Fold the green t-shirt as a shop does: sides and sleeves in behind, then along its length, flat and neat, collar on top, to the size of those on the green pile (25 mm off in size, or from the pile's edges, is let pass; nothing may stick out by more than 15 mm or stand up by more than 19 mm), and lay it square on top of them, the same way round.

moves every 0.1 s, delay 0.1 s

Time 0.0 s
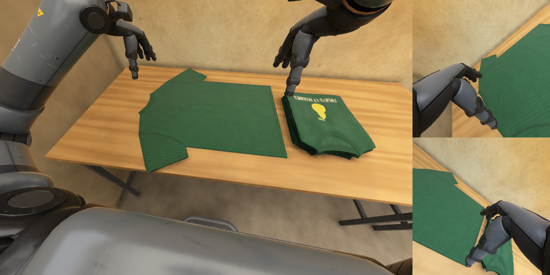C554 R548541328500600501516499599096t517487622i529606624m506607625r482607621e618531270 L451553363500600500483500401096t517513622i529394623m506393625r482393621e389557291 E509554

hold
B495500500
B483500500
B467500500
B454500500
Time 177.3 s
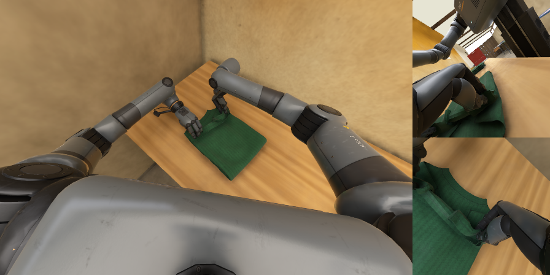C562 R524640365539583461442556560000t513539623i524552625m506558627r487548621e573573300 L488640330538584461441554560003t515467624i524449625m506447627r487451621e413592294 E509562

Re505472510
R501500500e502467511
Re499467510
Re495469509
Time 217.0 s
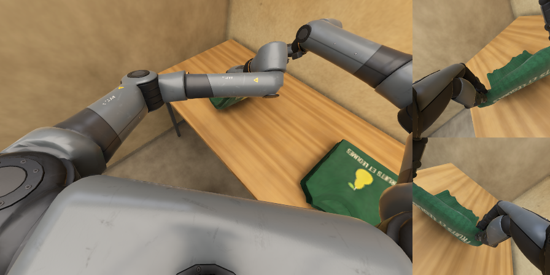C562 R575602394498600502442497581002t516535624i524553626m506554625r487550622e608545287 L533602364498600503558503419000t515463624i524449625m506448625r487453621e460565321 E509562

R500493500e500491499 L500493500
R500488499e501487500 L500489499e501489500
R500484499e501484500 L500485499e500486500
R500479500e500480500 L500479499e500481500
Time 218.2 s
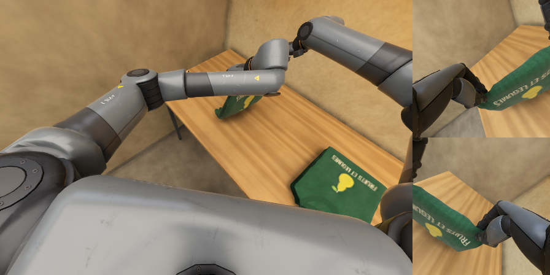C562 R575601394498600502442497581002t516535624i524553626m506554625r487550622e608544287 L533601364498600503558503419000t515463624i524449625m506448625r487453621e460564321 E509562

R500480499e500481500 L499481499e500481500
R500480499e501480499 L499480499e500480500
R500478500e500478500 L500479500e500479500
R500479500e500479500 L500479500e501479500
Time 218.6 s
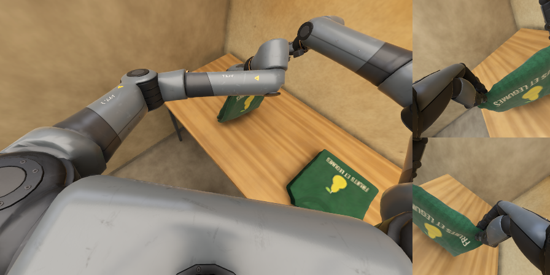C562 R575601394498600502442497581002t516535624i524553626m506554625r487550622e608544287 L533601364498600502558503419000t515463624i524449625m506448625r487453621e460564321 E509562

R499478500e500479500 L500478499e501479500
R499480499e500479500 L500479499e500479500
R500479499e501479499 L500479500e500479500
R500479500e500479500 L499479500e500479500
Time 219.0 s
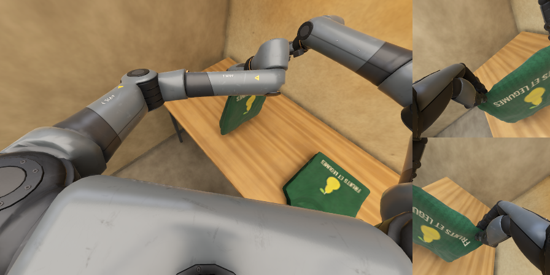C562 R575601394498600502442497581002t516535624i524553626m506554625r487550622e608544287 L533601364498600503558503419000t515463624i524449625m506448625r487453621e460564321 E509562

R500477500e500478500 L499478500e500478500
R500477500e500478500 L500478500e500478500
R500479500e500479500 L500479499e501479500
R500480499e500479500 L500479499e500479500
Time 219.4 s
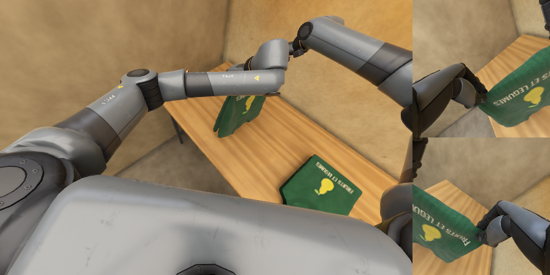C562 R575601394498600502442497581002t516535624i524553626m506554625r487550622e608544287 L533601364498600503558503419000t515463624i524449625m506448625r487453621e460564321 E509562

R500481499e501479499 L500481500e500479500
R500484500e500481500 L500485500e500481500
R499490500e500487500 L499489499e500487499
R499495500 Le500494500
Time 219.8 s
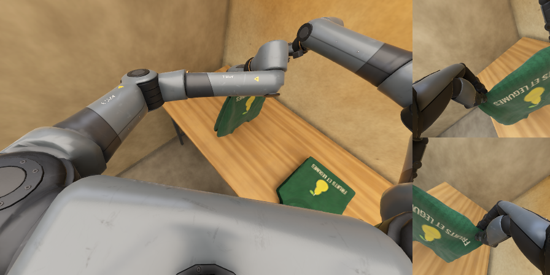C562 R575602394498600502442497581002t516535624i524553626m506554625r487550622e608544287 L533602364498600503558503419000t515463624i524449625m506448625r487453621e460564321 E509562

L500498500
R500499500
hold
hold
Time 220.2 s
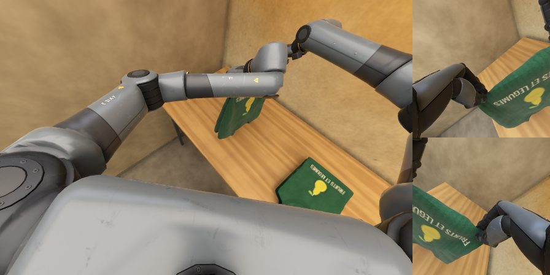C562 R575602394498600502442497581002t516535624i524553626m506554625r487550622e608545287 L533602364498600503558503419000t515463624i524449625m506448625r487453621e460564321 E509562

hold
hold
hold
hold
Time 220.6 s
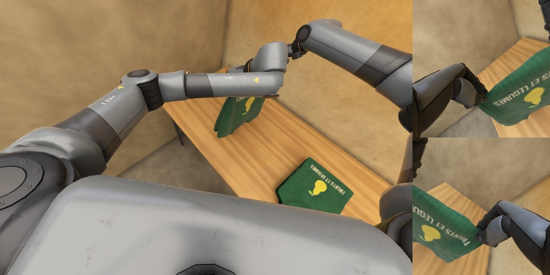C562 R575602394498600502442497581002t516535624i524553626m506554625r487550622e608545287 L533602364498600503558503419000t515463624i524449625m506448625r487453621e460564321 E509562

hold
hold
hold
hold
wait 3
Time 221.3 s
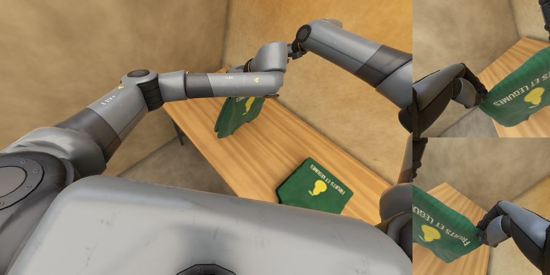C562 R575602394498600502442497581002t516535624i524553626m506554625r487550622e608545287 L533602364498600503558503419000t515463624i524449625m506448625r487453621e460564321 E509562

hold
R499499497500501500500 L498499498500501500500
R497499494500502500500 L495499497e493495503
R496499492500503500500 L493499495500502500500e490492504
R495498490500503500500 L493498494500503500500e488493503
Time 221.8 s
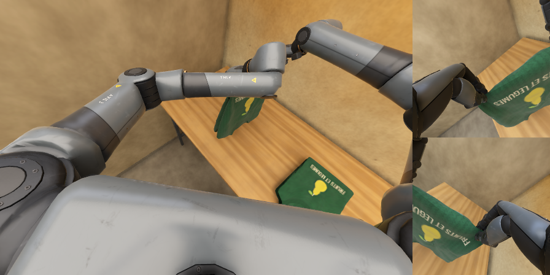C562 R574602392498600502444497583002t516535624i524553626m506554625r487550622e609544286 L532602364498600503557503418000t515463624i524449625m506448625r487453621e459563322 E509562

R495498489500503500500 L491498494499503500500e487494503
R494499488500504500500 L490499493499504500500e485494503
R493499486500504500500 L490499493500504500500e484495502
R492498485500504500500 L489498492500504500500e484493502
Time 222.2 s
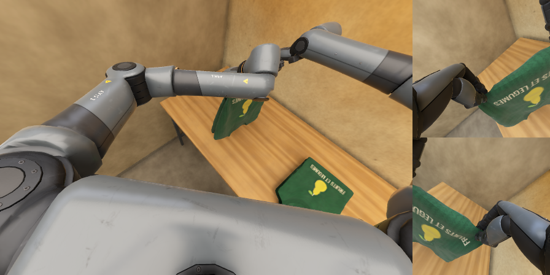C562 R572602388499600503448497586002t516535624i524553626m506554625r487550622e612542282 L528602361499600502552503415000t515463624i524449625m506448625r487453621e453561323 E509562

R492498484499505500500 L488498492499505500500e482488503
R492498484499505500500 L488498492499505500500e481484503
R491498483499505500500 L487498491499505500500e481483502
R491498482499505500500 L487498491500505500500e480481501
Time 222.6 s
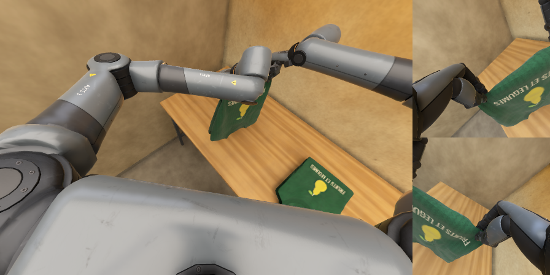C562 R569601381499600502455498589002t515535624i524553626m506554625r487550622e616540278 L523601357499600502546502411000t515463624i524449625m506448625r487453621e445556324 E509562

R491498482499505499500 L487497491500505500500e480481500
R491499481500505499500 L487498490499506500500e481483499
R491499481500506500500 L487498491499506500500e481486498
R490499481499506500500 L487498491499505500500
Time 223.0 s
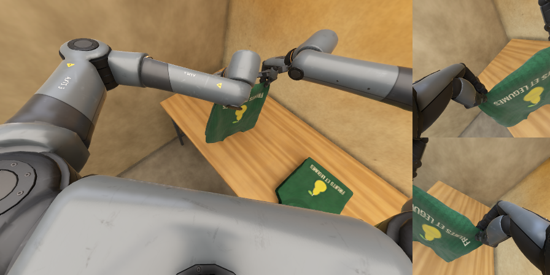C562 R565601373500600502462498593002t515535624i524553626m506554625r487550622e619538273 L517601353499600502538502407000t515463624i524449625m506448625r487453621e437549324 E509562

R490498482499505500500 L487498491499505500500
R491498483499505500500 L487498492500505500500
R490498483499505500500 L488499492500505500500
R491498483499505500500 L488499491499505500500
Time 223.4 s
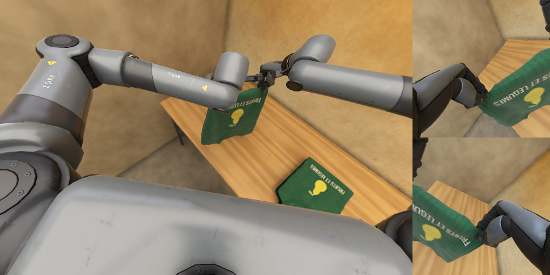C562 R560600365500600501470499595002t515535624i524553626m506554625r487550622e621538269 L512600350500600501531501405000t515463624i524449625m506448625r487453621e429546323 E509562

R492499484500504500500 L489499492499505500500
R492499485500504500500 L490498492500505500500
R492499486499504500500 L491498493500504500500
R493498487499504500500 L491499494500504500500
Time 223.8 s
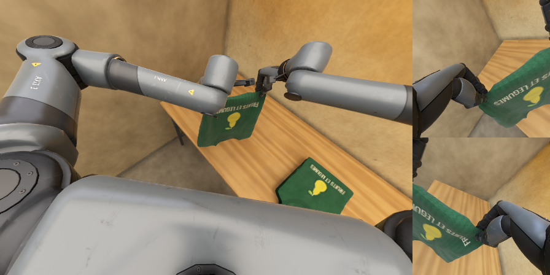C562 R557600358500600501477499597002t515535624i524553626m506554625r487550622e622538267 L507600346500600501523501403000t515463624i524449625m506448625r487453621e422545320 E509562

R494499489499504500500e501496498 L492499495499503500500
R494499490500503500500 L493499495499503500500
R495499492500502499500 L495499496
R496500493 L496500497500502500500
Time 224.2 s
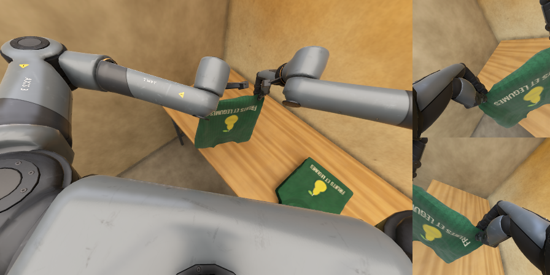C562 R554600354500600501482499598002t515535624i524553626m506554625r487550622e623537266 L504600344500600500519500402000t515463624i524449625m506448625r487453621e417545318 E509562

R498499496500501500500
L499499500
L500499500
hold
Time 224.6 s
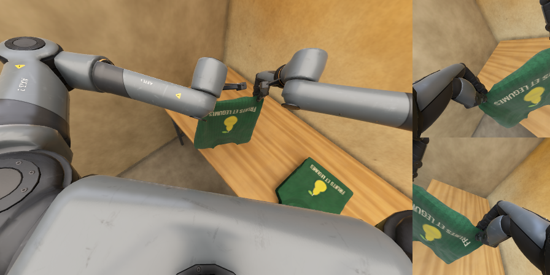C562 R553599352500600501483499599002t515535624i524553626m506554625r487550622e623537265 L503600344500600500517500402000t515463624i524449625m506448625r487453621e416545318 E509562

R500500500
hold
R500500499
hold
R500500499
hold
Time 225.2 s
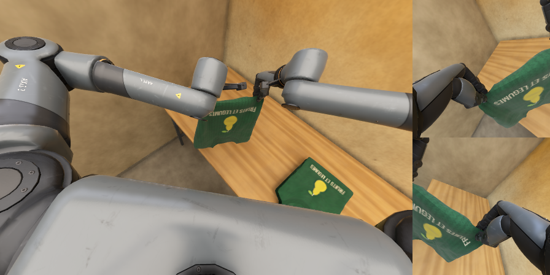C562 R553600352500600501483499599002t515535624i524553626m506554625r487550622e623537265 L503600344500600500517500402000t515463624i524449625m506448625r487453621e416545318 E509562

hold
hold
hold
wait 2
B500500495
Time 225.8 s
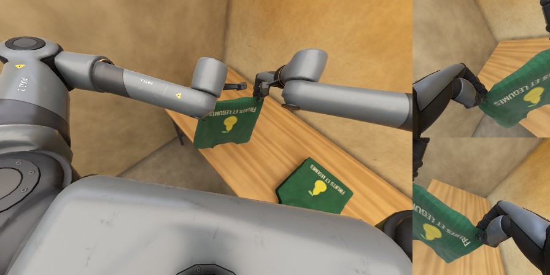C562 R553600352500600501483499599002t515535624i524553626m506554625r487550622e623537265 L503600344500600500517500402000t515463624i524449625m506448625r487453621e416545318 E509562

B498500487
B496500476
B495500468
B494500461
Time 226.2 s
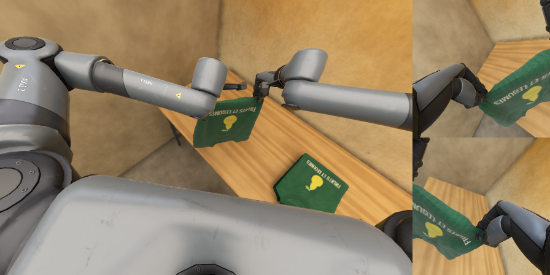C562 R553600352501600500483500599002t515535624i524553626m506554625r487550622e623537267 L503600343500600500517500402000t515463624i524449625m506448625r487453621e415545316 E509562

R502499498 L502499498 B493500454
B492500447
B491501441
B490501435
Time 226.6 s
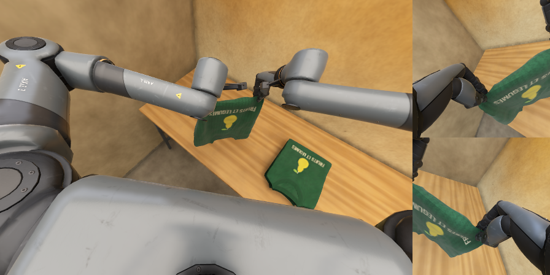C562 R553600352500600501483500599002t515535624i524553626m506554625r487550622e622537268 L503600343500600500517500402000t515463624i524449625m506448625r487453621e414545316 E509562

R501499498 B489501431
L501499498 B489501428
B489501424
B488501422
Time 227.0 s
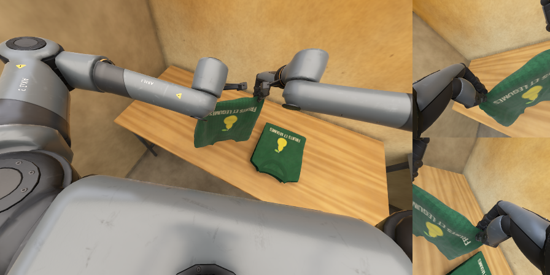C562 R554600352500600501483500599002t514535624i524553626m506555625r487550622e622537269 L503600343500600500517500402000t515462624i524449625m506448625r487453621e413545316 E509562

B488501421
R500500499500501500500 B489501422
B489501422
B489501423
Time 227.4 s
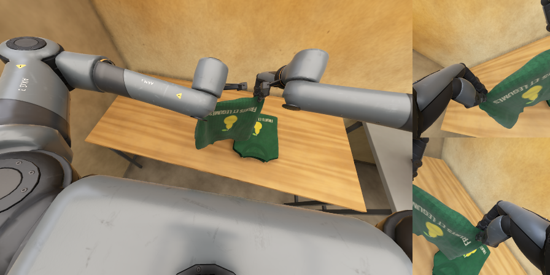C562 R554600352500600501484499599002t514535624i524553626m506555625r487550622e622537269 L503600343500600500517500402000t515462624i524449625m506448625r487453621e413545316 E509562

R499499500t509542478 B489501427
B490501432
B491501437
B492501443
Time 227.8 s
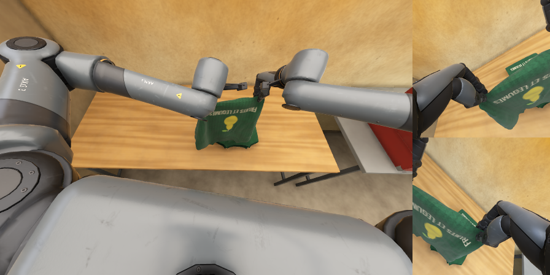C562 R554600352500600501484499599002t513535624i524553626m506555625r487551622e622537269 L503600343500600500517500402000t514462624i524450625m506448625r487453621e413545316 E509562

Rr501492496 B493501450
B494501457
B496501464
R499500500 B497501472
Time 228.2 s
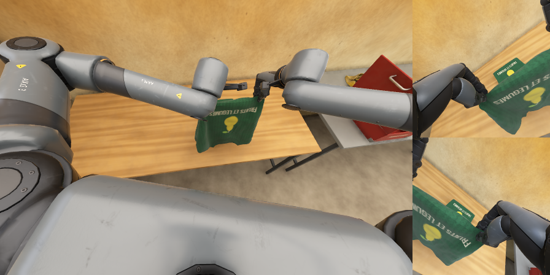C562 R554600352500600501484499599002t513535623i524553626m506555626r487547620e622537267 L503600343500600500517500402000t514461624i524450625m506448625r487453621e415545317 E509562

R498500501 L498500501 B498501481
B499501490
hold
L498500500
